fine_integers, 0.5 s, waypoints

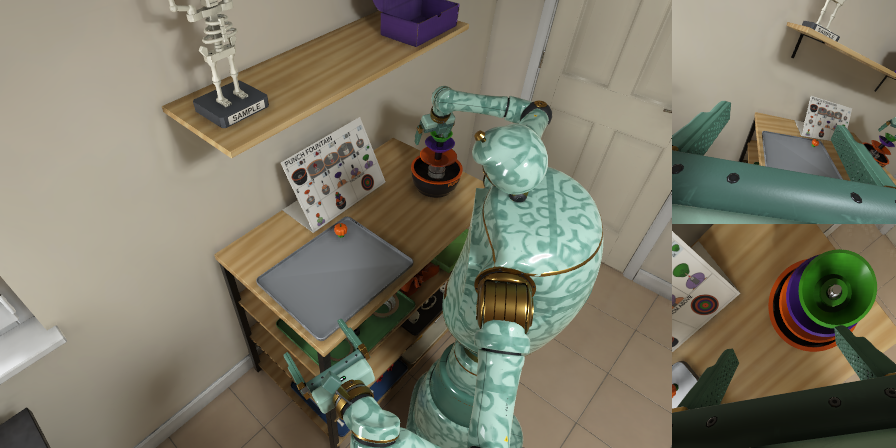R 276 -629 292, 17 -30 -94, -84 -55 2, 105. L 382 422 499, 70 -71 -7, -69 -70 16, 110. Base. Camera 182 870 1289, 22 -68 -70, -96 -27 -4
27627,-62916,29207,25730,-13813,4409,10525,38230,42164,49852,18360,-5915,15965,11000,0,0,0

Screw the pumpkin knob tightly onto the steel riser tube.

34081,-52994,24091,28046,-10714,3105,9260,38258,42160,49847,18358,-5915,15961,11000,0,0,-1
